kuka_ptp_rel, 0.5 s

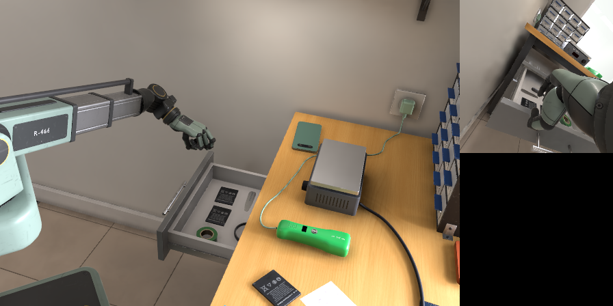R joints -35 73 123 119 -57 -77 103, 671 233 126, 21 -22 -95, 59 -75 30, 17, tips 17 24 107, 17 69 108, 6 43 74, -10 40 66. Torso joints 456. Camera 149 -920 1017, 39 72 -58, 89 -45 5

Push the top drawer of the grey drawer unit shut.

PTP_REL {A1 -5.79, A2 -7.01, A3 24.5, A4 24.6, A5 -4.77, A6 -6.08, A7 10.42}
GRIP(17.3)
